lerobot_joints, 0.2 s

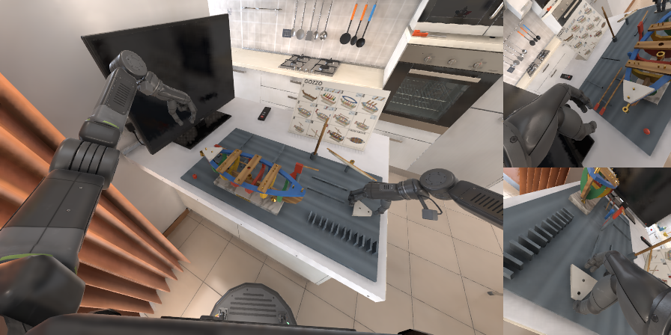R joints 60 76 -81 85 122 -51 -73, 415 -405 921, 0 0 -100, 45 89 0, 71, tips 15 4 124, 23 90 126, 6 90 125, -10 40 66, -21 39 59. L joints 77 28 -33 43 71 -89 -49, 638 287 1134, 0 0 -100, -59 81 0, 25, tips 15 -27 124, 24 -66 125, 6 -67 125, -10 -41 66, -21 -39 60. Torso joints 395. Base. Head 3 47. Camera 72 3 1487, 68 3 -73, 5 -100 0
{"right_j1.pos": 59.7, "right_j2.pos": 75.7, "right_j3.pos": -81.4, "right_j4.pos": 85.4, "right_j5.pos": 122.3, "right_j6.pos": -50.8, "right_j7.pos": -73.0, "right_grip.pos": 74, "right_thumb_x.pos": 14.9, "right_thumb_y.pos": 4.2, "right_thumb_z.pos": 124.2, "right_index_x.pos": 23.5, "right_index_y.pos": 89.9, "right_index_z.pos": 125.5, "right_middle_x.pos": 5.8, "right_middle_y.pos": 89.6, "right_middle_z.pos": 124.9, "right_ring_x.pos": -10.1, "right_ring_y.pos": 40.3, "right_ring_z.pos": 65.8, "right_little_x.pos": -21.2, "right_little_y.pos": 39.2, "right_little_z.pos": 59.5, "left_j1.pos": 77.4, "left_j2.pos": 27.6, "left_j3.pos": -32.6, "left_j4.pos": 43.2, "left_j5.pos": 71.0, "left_j6.pos": -89.2, "left_j7.pos": -48.8, "left_grip.pos": 26, "left_thumb_x.pos": 14.9, "left_thumb_y.pos": -27.0, "left_thumb_z.pos": 124.4, "left_index_x.pos": 23.6, "left_index_y.pos": -66.4, "left_index_z.pos": 125.4, "left_middle_x.pos": 6.5, "left_middle_y.pos": -66.8, "left_middle_z.pos": 125.1, "left_ring_x.pos": -10.0, "left_ring_y.pos": -40.5, "left_ring_z.pos": 65.9, "left_little_x.pos": -21.1, "left_little_y.pos": -38.6, "left_little_z.pos": 59.7, "t1.pos": 395.1, "forward.pos": 0.0, "left.pos": 0.0, "turn_left.pos": 0.0, "pan.pos": 2.8, "tilt.pos": 46.9}

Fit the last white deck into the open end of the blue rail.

{"right_j1.pos": 58.5, "right_j2.pos": 74.9, "right_j3.pos": -81.5, "right_j4.pos": 84.5, "right_j5.pos": 122.8, "right_j6.pos": -49.9, "right_j7.pos": -74.2, "right_grip.pos": 74, "right_thumb_x.pos": 15.0, "right_thumb_y.pos": 4.1, "right_thumb_z.pos": 124.2, "right_index_x.pos": 23.4, "right_index_y.pos": 89.7, "right_index_z.pos": 125.5, "right_middle_x.pos": 5.8, "right_middle_y.pos": 89.8, "right_middle_z.pos": 124.9, "right_ring_x.pos": -10.2, "right_ring_y.pos": 40.1, "right_ring_z.pos": 65.4, "right_little_x.pos": -20.9, "right_little_y.pos": 39.2, "right_little_z.pos": 59.5, "left_j1.pos": 77.4, "left_j2.pos": 27.6, "left_j3.pos": -32.6, "left_j4.pos": 43.2, "left_j5.pos": 71.0, "left_j6.pos": -89.2, "left_j7.pos": -48.8, "left_grip.pos": 26, "left_thumb_x.pos": 15.2, "left_thumb_y.pos": -27.4, "left_thumb_z.pos": 124.4, "left_index_x.pos": 23.6, "left_index_y.pos": -66.1, "left_index_z.pos": 125.4, "left_middle_x.pos": 6.5, "left_middle_y.pos": -66.8, "left_middle_z.pos": 125.1, "left_ring_x.pos": -10.0, "left_ring_y.pos": -40.6, "left_ring_z.pos": 65.9, "left_little_x.pos": -20.8, "left_little_y.pos": -38.6, "left_little_z.pos": 59.8, "t1.pos": 395.1, "forward.pos": -0.1, "left.pos": 0.0, "turn_left.pos": 0.0, "pan.pos": 2.8, "tilt.pos": 46.8}
